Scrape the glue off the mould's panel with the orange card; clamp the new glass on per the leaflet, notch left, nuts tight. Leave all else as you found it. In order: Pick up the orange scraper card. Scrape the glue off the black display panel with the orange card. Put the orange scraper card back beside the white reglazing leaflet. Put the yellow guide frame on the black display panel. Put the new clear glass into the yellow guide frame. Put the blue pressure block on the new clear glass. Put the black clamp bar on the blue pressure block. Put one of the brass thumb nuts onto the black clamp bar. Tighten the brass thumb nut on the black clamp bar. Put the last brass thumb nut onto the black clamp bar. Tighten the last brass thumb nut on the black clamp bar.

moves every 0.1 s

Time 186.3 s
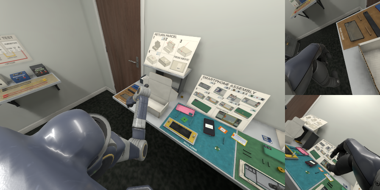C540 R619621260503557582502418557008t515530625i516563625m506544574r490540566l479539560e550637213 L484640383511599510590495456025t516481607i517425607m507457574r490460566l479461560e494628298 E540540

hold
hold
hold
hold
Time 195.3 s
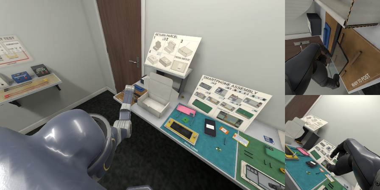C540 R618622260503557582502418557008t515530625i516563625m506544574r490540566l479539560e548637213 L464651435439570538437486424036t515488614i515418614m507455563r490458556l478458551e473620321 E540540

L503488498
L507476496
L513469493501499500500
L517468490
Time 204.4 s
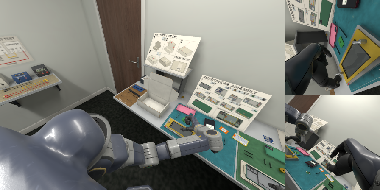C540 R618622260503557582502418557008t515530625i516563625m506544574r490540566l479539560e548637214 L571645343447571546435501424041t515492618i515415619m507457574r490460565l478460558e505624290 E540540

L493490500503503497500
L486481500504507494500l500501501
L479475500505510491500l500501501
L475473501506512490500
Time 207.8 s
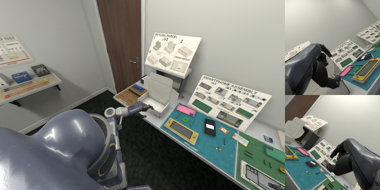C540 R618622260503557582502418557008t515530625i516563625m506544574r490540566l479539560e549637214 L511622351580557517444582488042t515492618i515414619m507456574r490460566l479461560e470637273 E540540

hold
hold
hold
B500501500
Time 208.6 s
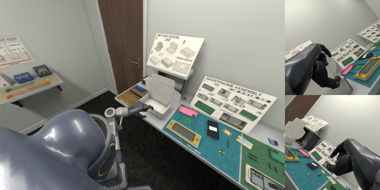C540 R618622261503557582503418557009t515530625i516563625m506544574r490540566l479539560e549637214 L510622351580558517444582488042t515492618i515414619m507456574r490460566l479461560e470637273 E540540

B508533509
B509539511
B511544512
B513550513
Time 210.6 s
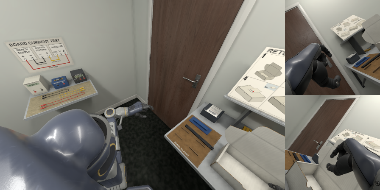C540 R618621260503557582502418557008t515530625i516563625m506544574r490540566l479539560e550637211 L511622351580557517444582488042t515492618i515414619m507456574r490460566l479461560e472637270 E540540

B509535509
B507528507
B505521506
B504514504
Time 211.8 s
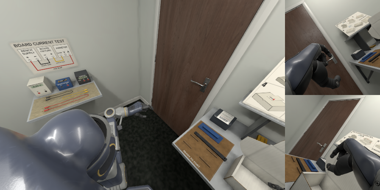C540 R618622261502557582502418557008t515530625i516563625m506544574r490540566l479539560e549637214 L510622351580557517444582488042t515492618i515414619m507456574r490460566l479461560e470637272 E540540

E455500
E422500
E391500
E368500
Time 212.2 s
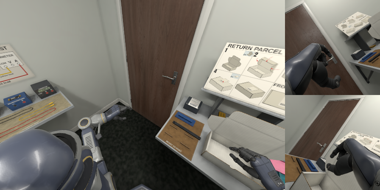C540 R600622299474557578482418555008t515530625i516563625m506544574r490540566l479539560e551637232 L468622347569557543452582469042t515492618i515414619m507456574r490460566l479461560e457637260 E520540

E355500
E353500
E362500
E383500
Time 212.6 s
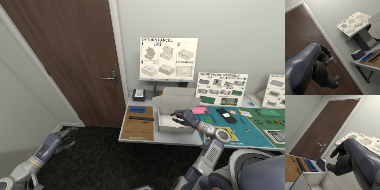C540 R540622345433557548454418534008t515530625i516563625m506544574r490540566l479539560e540637261 L405622306531557576479582447042t515492618i515414619m507456574r490460566l479461560e448637229 E484540

E413500
E448500
hold
hold
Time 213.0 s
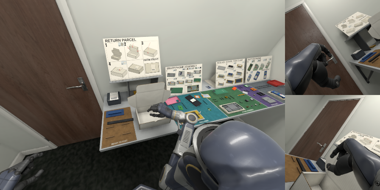C540 R512622351424557531447418522008t515530625i516563625m506544574r490540566l479539560e532637270 L390622282512557581492582443042t515492618i515414619m507456574r490460566l479461560e449637217 E470540

hold
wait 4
Rt500496501i500506502m500500505
Rt500483502i499520503m499505523
Rt500469501i505532501m498528544
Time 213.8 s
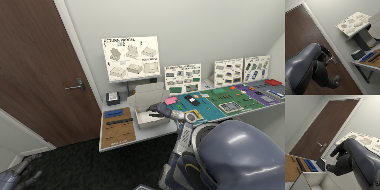C540 R512622351424557530447418522019t515524626i515573628m506543583r490540566l479539560e532637270 L390622281512557581492582443042t515492618i515414619m507456574r490460566l479461560e449637217 E470540

Rt500466498i507529498m499551543
Rt500475496i508521496m501554524
Rm502531505
Rm502515499
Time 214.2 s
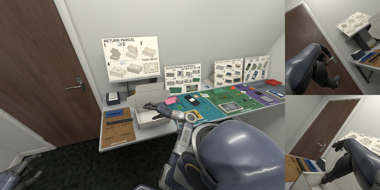C540 R512622351424557530447418522096t515489623i523604625m506600626r490540566l479539560e532637270 L390622281512557581492582443042t515492618i515414619m507456574r490460566l479461560e449637217 E470540

hold
R501500497500501499500t501503501i500493501m500495500
R502500487498504497500t501511501i500485501m500488500
R502501476497507494500i500486500m500488500
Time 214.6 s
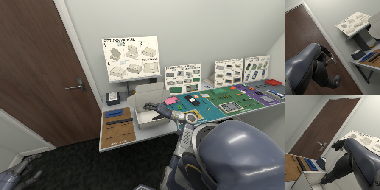C540 R512622349426560532446420524090t515493624i524597626m506598625r490540566l479539560e535637265 L390622281512557581492582443042t515492618i515414619m507456574r490460566l479461560e450637216 E470540

R496502471496510491500t500512500i500489500m500488500
R489504472494512489500t499512500i500488500m500488500
R480508479493512490500t499513500i500487500m500488500
R473512487493512490500t500512500i500490500m500488500
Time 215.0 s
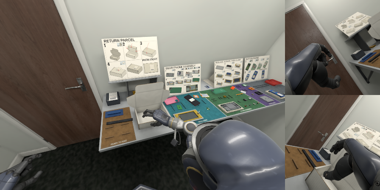C540 R508625339442573536439432540057t515509624i524580625m506582625r490540566l479539560e555631241 L390622282512557581492582443042t515492618i515414619m507456574r490460566l479461560e449637217 E470540

R468513494493512491500t500511500m500495500
R465512499494512492500t500503500m500496500
R464512505494511492500t500503500i500499500
R464512509494510492500i500498500
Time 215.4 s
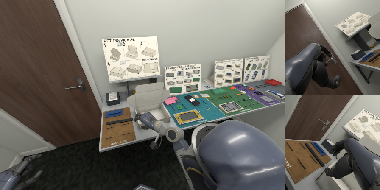C540 R493631338459583537439445557043t515517624i524575625m506575625r490540566l479539560e559629239 L390622282512557581492582443042t515492618i515414619m507456574r490460566l479461560e449637217 E470540

R462513513493510493500t501500500i500499500
R459515517492511493500t500501500
R457515521492511493500i500501500
R457514524492511493500
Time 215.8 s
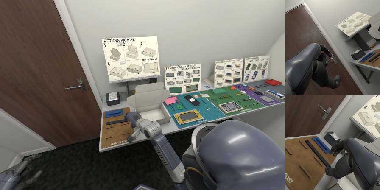C540 R476638345473591531444459572041t515518624i524574625m506575625r490540566l479539560e548636256 L390622281512557581492582443042t515492618i515414619m507456574r490460566l479461560e449637217 E470540

R458513526492511493500t500501500
R459512528492511494500
R461512531492511495500
R463511533491511495500
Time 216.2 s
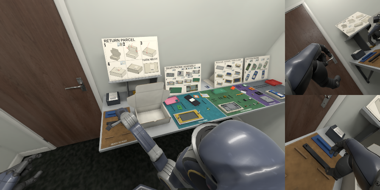C540 R458644357487597523454474585041t515519624i524574625m506575625r490540566l479539560e530636277 L390622281512557581492582443042t515492618i515414619m507456574r490460566l479461560e450637216 E470540

R465510535490511495500
R468509539490511495500
R472507539490511496500
R480504535491510497500
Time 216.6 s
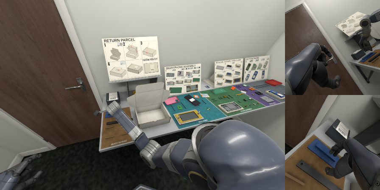C540 R444648373497600509468491594040t515519624i524574625m506575625r490540566l479539560e510625295 L390622281512557581492582443042t515492618i515414619m507456574r490460566l479461560e450637216 E470540

R487502528493508498500
R493501520495505499500
R497500513497503500500
R500500506
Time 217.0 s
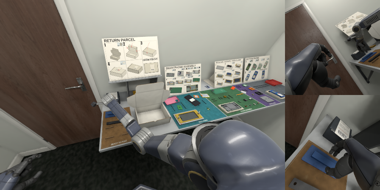C540 R439649383501600500476500597040t515519624i524574625m506575625r490540566l479539560e502615304 L390622281512557581492582443042t515492618i515414619m507456574r490460566l479461560e450637216 E470540

hold
hold
hold
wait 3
R502500499
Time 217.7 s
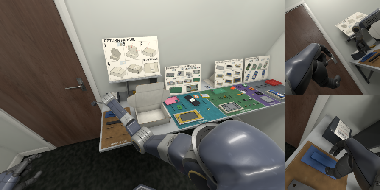C540 R440649383500600500476500597040t515519624i524574625m506575625r490540566l479539560e501615304 L390622281512557581492582443042t515492618i515414619m507456574r490460566l479461560e450637216 E470540

hold
hold
R500510501500501500500
R500520503500502500500
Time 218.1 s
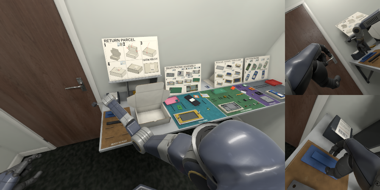C540 R439653384501600500477500597040t515519624i524574625m506575625r490540566l479539560e502615304 L390622281512557581492582443042t515492618i515414619m507456574r490460566l479461560e450637216 E470540

R500520502
R500515500
R501512499
R501510499
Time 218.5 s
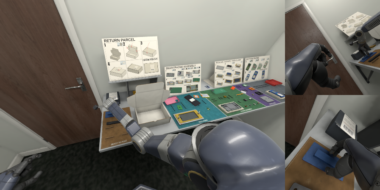C540 R439659384501600500478500598040t515519624i524574625m506575625r490540566l479539560e502615303 L390622281512557581492582443042t515492618i515414619m507456574r490460566l479461560e450637216 E470540

hold
hold
hold
Rt500508500i500491500m500492500
Rt500512500i500488500m500488500
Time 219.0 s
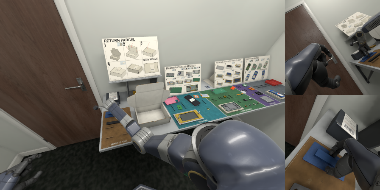C540 R439660384500600500478500598032t515523625i524570626m506570625r490540566l479539560e502615304 L390622281512557581492582443042t515492618i515414619m507456574r490460566l479461560e450637216 E470540

Rt500512500i500488500m500488500
Rt500504500m500494500
Ri500498499m500499499
R502501499t501514496i499493498m499494497r500500499l500500499
Rt503525491i498487496m499488495r500500497l500500497
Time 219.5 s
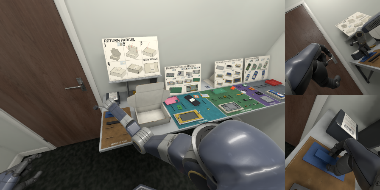C540 R439660384500600500478500598019t515529624i524564626m506564625r490540565l479539559e502615304 L390622281512557581492582443042t515492618i515414619m507456574r490460566l479461560e450637216 E470540

Rt503531487i497484494m499485493l501500497
Rt503529488r500500497
Ri497483494r500500497l501501498
Rt503528489l500500498
Ri498484494m500486494r500500497l500500498
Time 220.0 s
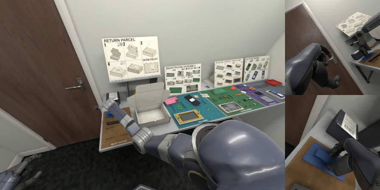C540 R439660384500600501478500598018t515530624i524563625m506563625r490540560l479540555e502615303 L390622281512557581492582443042t515492618i515414619m507456574r490460566l479461560e450637216 E470540

Rt503527490i498485495l500500498
R501498499t502525491m499487495r500501497l500501498
R501495499t502524491i497486495m499488495l500501498
R501489500t502524492i498487496l500501498
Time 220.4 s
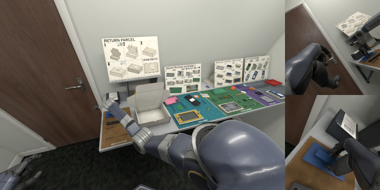C540 R440659384501600500478500598018t515530624i524563626m506563625r490541557l479541552e502615303 L390622281512557581492582443042t515492618i515414619m507456574r490460566l479461560e450637216 E470540

R500481500t502523492r499501499
R500475500m499488495l500501499
R500471499t502522493m499489496r500501499
R501476499i497488496r500502499
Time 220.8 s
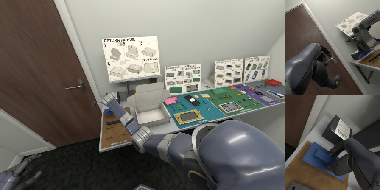C540 R439649384500600501478500598018t515529624i524562626m506563625r490542556l478542551e501614304 L390622281512557581492582443042t515492618i515414619m507456574r490460566l479461560e450637216 E470540

R501488499t502521493
Ri498489496m499490496
R501498500
hold
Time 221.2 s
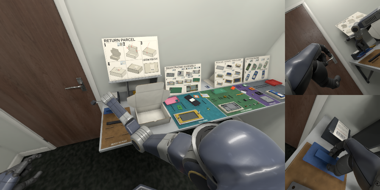C540 R439648384500600500478500598018t515529624i524563626m506563626r490543556l478542551e501614304 L390622281512557581492582443042t515492618i515414619m507456574r490460566l479461560e450637216 E470540

hold
R506494485t503522492i498488496m500489495
R512489470
R518486459500499500500
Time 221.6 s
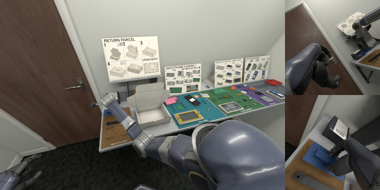C540 R442645376500600501478499598018t515529624i524563626m506563625r490543556l478542551e503618300 L390622281512557581492582443042t515492618i515414619m507456574r490460566l479461560e450637216 E470540

R524483456t502524492i498487496
R530483458499499500500
R535484463499499500500t502525491m499488495
R539486468499499499500t503524492
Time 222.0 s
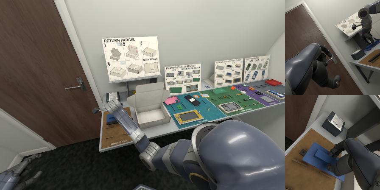C540 R455638359500600501476499597018t515529624i524562626m506563625r490543556l478542551e512627291 L390622281512557581492582443042t515492618i515414619m507456574r490460566l479461560e450637216 E470540

R541487472499499499500m499489495
R543488477t503523492i498488496
R544489482500499499500
R546490486
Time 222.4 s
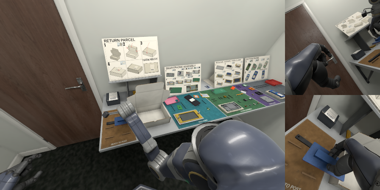C540 R473633350500600501475499597018t515529624i524563626m506563625r490543556l478542551e521633283 L390622281512557581492582443042t515492618i515414619m507456574r490460566l479461560e450637216 E470540

R548490489
R551491492499499500500
R553492495
R554494498
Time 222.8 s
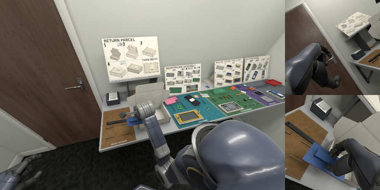C540 R495630347500600500474500597018t515529624i524563626m506563625r490543556l478542551e529636278 L390622281512557581492582443042t515492618i515414619m507456574r490460566l479461560e450637216 E470540

R554495501
R554495503500500499500
R554496505500499499500
R553497507
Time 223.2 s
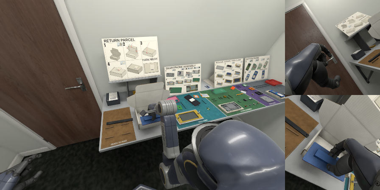C540 R519629349501600500473500596018t515529624i524563626m506563625r490543556l478542551e533636276 L390622281512557581492582443042t515492618i515414619m507456574r490460566l479461560e449637216 E470540

R553498509
R553499510
R552500512
R552501513500500499500
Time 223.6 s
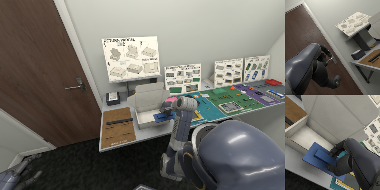C540 R542629354501600500473500596018t515529624i524563626m506563625r490543556l478542551e534635282 L390622281512557581492582443042t515492618i515414619m507456574r490460566l479461560e449637216 E470540

R552502514
R551503515
R550504516
R548505516
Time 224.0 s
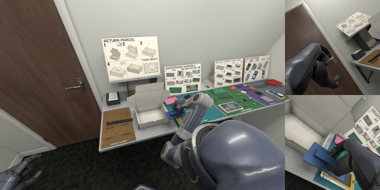C540 R564631361501600500473500596018t515529624i524563626m506563625r490543556l478542551e537632294 L390622281512557581492582443042t515492618i515414619m507456574r490460566l479461560e449637216 E470540

R547505517
R547507518501501499500
R547510518
R546514519
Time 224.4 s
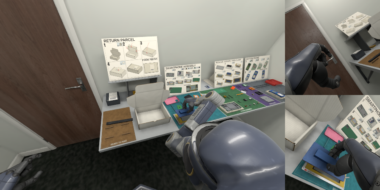C540 R585636369501600500473500596018t515529624i524563626m506563625r490543556l478542551e545627304 L390622281512557581492582443042t515492618i515414619m507456574r490460566l479461560e449637216 E470540

R542517520501501499500t502523493m500490496
R530519515501502499500
R517518509
R506510503t502522493
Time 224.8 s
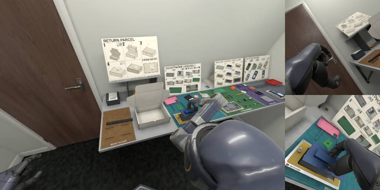C540 R596644375501600500475500597018t515529625i524563626m506563625r490543556l478542551e551623308 L390622281512557581492582443042t515492618i515414619m507456574r490460566l479461560e449637216 E470540

Rt502521493
Rt501520493i498489496m500491496
R499499499
R500501499t501519494
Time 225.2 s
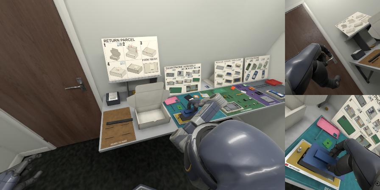C540 R596644375502600501475500597018t514529624i523562625m507563625r490543556l478542551e551624308 L390622281512557581492582443042t515492618i515414619m507456574r490460566l479461560e449637216 E470540

R499509497500501500500t503521493m499490496
R498518494500502501500t503523492i499489496
R498522495
R499520498i498488496m499489495
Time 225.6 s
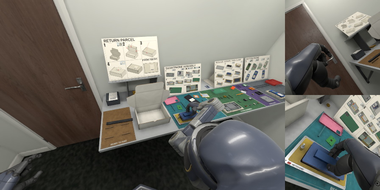C540 R596653374501600501477500597018t514529624i524562625m507563626r490543556l478542551e549626304 L390622281512557581492582443042t515492618i515414619m507456574r490460566l479461560e449637216 E470540

R499511499
hold
R500498498
hold
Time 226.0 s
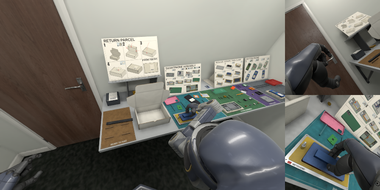C540 R596655374501600501477499597018t514529624i524562625m506563625r490543556l478542551e549627303 L390622281512557581492582443042t515492618i515414619m507456574r490460566l479461560e449637216 E470540

Rt503524492
hold
hold
R499498499
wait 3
R500499498
R500501498
hold
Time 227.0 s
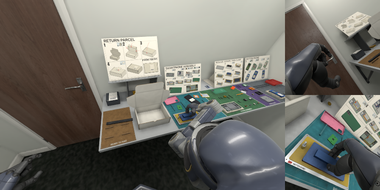C540 R596655374501600501477500597018t514529624i524562625m506563625r490543556l478542551e549627303 L390622281512557581492582443042t515492618i515414619m507456574r490460566l479461560e449637216 E470540

R500500499
R500500499t504523492
hold
R500499498
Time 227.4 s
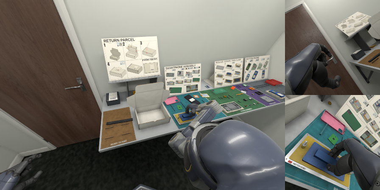C540 R596656374501600501477500597018t515529624i524562625m506563625r490543556l478542551e549627303 L390622281512557581492582443042t515492618i515414619m507456574r490460566l479461560e449637216 E470540

hold
R501499499
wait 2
R499499499
hold
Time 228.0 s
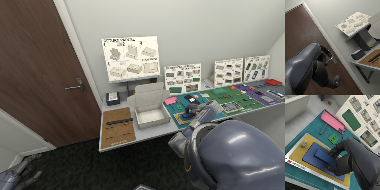C540 R596656374501600501477499597018t515529624i524563626m506563625r490543556l478542551e549627303 L390622281512557581492582443042t515492618i515414619m507456574r490460566l479461560e449637216 E470540

hold
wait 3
R500500498t501512497i499494498m500494498
Rt500499500i500499500m500499500
Rt500499500i500501500m500501500
